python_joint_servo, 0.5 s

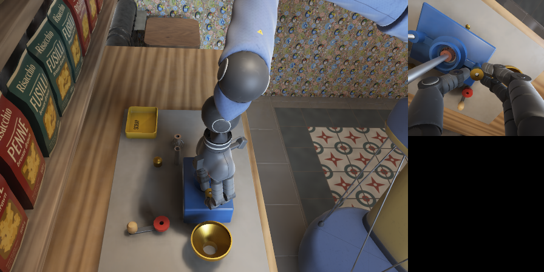R joints 112 24 -113 94 -74 19 60, 815 -91 133, 0 1 -100, -16 99 0, 21, tips 0 -23 176, 15 20 178, -15 20 178. Torso joints 591. Camera 1049 344 843, -29 -63 -72, -93 36 7
arm.servo_j([1.962, 0.424, -1.977, 1.649, -1.300, 0.329, 1.039])
arm.gripper.move(0.021)
arm.move_thumb(0.000, -0.023, 0.176)
arm.move_index(0.015, 0.020, 0.178)
arm.move_middle(-0.015, 0.020, 0.178)
torso.move(0.591)

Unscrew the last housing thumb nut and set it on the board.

arm.servo_j([1.994, 0.409, -2.031, 1.657, -1.251, 0.350, 0.584])
arm.gripper.move(0.000)
arm.move_thumb(0.000, 0.000, 0.166)
arm.move_index(0.015, 0.002, 0.171)
arm.move_middle(-0.015, 0.002, 0.171)
torso.move(0.592)
